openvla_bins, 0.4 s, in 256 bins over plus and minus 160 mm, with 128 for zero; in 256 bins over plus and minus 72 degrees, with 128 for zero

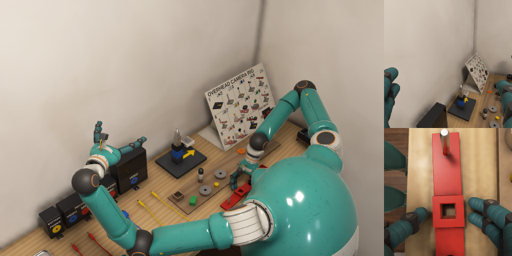R 209 263 1725, -24 89 39, -74 -42 52, 54, tips 0 -36 145, 12 35 147, -12 35 147. L -227 18 1294, 26 -54 80, 95 27 -13, 126, tips 0 75 145, 12 -74 147, -12 -74 147. Base. Camera 1297, 2 -78 -62

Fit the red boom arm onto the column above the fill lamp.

128 128 128 128 128 128 90 128 131 128 128 125 128 128 125 128 128 128 128 128 128 128 255 128 128 128 128 128 128 128 128 128 128 128 128
